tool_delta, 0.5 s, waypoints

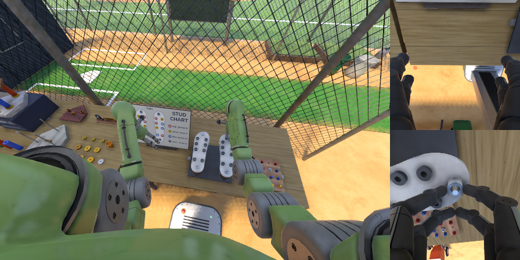R 231 720 444, 14 99 -4, 32 0 95, 21, tips 18 -18 145, 18 19 145, -18 7 142, -18 -8 142. L -281 632 348, 0 100 0, 98 0 -18, 126, tips 18 74 147, 18 -74 147, -18 -74 147, -18 74 147. Base. Camera 918, 0 83 56, 100 0 0

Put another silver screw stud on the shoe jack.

R480502470497502473501t501499501i500501501m500511504r500489504 L500500500 B500500500
